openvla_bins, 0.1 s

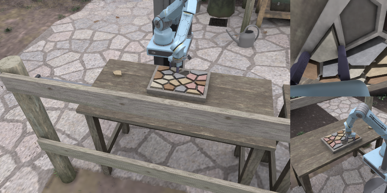R 223 -180 1806, 5 72 69, 57 54 -62, 62. Base. Camera 1184, -6 -72 -69

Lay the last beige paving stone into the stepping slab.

128 125 125 128 128 128 255 128 128 128
